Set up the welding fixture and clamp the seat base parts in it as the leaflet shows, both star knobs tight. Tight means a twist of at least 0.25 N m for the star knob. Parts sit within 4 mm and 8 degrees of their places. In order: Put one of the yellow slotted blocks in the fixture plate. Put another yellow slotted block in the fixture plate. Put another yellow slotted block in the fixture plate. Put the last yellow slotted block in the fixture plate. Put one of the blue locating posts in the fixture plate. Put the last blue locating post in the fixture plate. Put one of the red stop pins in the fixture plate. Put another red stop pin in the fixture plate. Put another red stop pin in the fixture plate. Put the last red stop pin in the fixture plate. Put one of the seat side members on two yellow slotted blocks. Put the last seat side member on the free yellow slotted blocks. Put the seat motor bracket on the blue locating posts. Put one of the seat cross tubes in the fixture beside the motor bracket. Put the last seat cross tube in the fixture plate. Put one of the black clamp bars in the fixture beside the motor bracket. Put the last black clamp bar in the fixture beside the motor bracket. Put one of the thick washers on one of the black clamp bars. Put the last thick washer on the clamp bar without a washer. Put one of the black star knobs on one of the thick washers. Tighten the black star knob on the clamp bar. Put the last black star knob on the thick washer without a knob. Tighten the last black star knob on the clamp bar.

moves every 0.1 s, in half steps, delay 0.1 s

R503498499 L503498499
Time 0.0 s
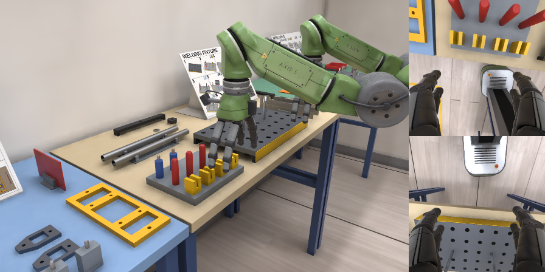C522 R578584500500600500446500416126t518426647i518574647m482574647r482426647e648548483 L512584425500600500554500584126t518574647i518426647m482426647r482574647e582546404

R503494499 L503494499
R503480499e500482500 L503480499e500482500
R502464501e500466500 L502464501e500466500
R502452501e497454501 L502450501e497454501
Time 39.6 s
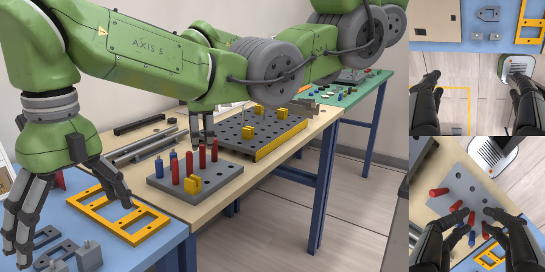C522 R491585439501600501510501401022t518481646i518519646m482520646r482481647e565537453 L450568338500600500563500577126t518574647i518426647m482426647r482574647e517525371

R482534437
R492538464
R498534486
R502524496
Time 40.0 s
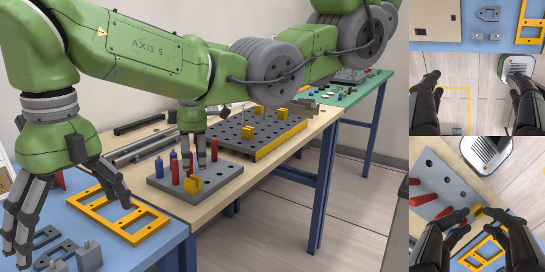C522 R487592425501600501510501400022t518481646i518519646m482520646r482481647e561536447 L450568338500600500563500577126t518574647i518426647m482426647r482574647e517525371

R502512501
hold
hold
hold
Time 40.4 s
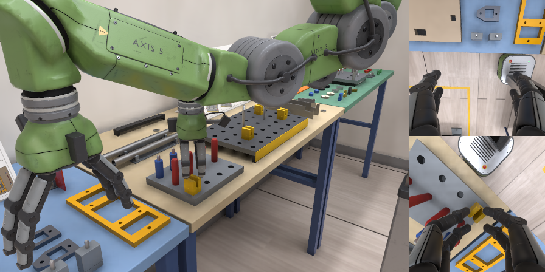C522 R487595425500600500510500400022t518481646i518519646m482520646r482481647e561537447 L450568338500600500563500577126t518574647i518426647m482426647r482574647e517525371

R504508502500504500500
R504516502
R502520501500502500500
R503518499
R504518500
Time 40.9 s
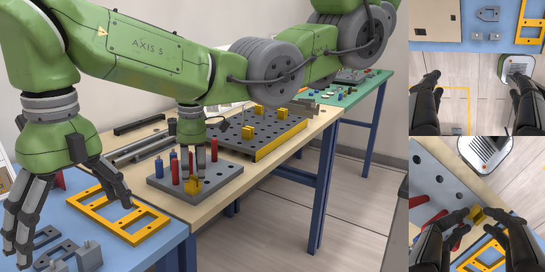C522 R487598425500600500508500400022t518481646i518519646m482520646r482481647e561538447 L450568338500600500563500577126t518574647i518426647m482426647r482574647e517525371

R504516502
R502508501
hold
hold
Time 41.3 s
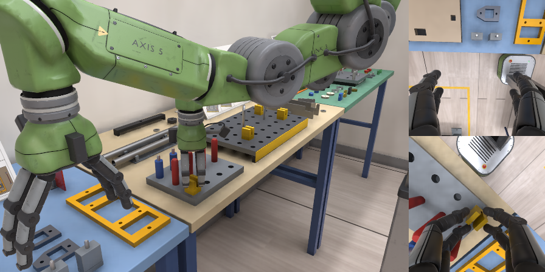C522 R487602425500600500508500400022t518481646i518519646m482520646r482481647e561539447 L450568338500600500563500577126t518574647i518426647m482426647r482574647e517525371

hold
Rt500504501i500496501m500496501r500506500
hold
Rt500505500i500496500m500496500r500506499
Rt500506500i500494500m500494500r500506500
Rt500506500i500494500m500494500r500506500
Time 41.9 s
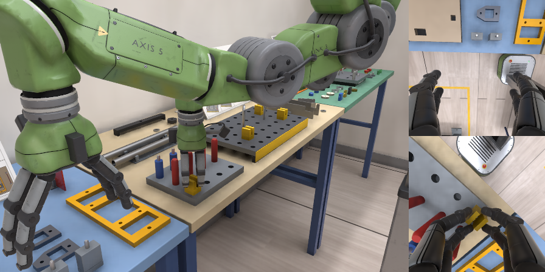C522 R487602425500600500508500400014t518485647i518515647m482516647r482486647e561539447 L450568338500600500563500577126t518574647i518426647m482426647r482574647e517525371

Rt500506500
Rt500502499i500498499m500498499r500502499
Rt500508496i500489495m500490495r500510495
Rt500513493i500481490m500482491r500519490
R503500499t500517491i500475487m500477488r500524487
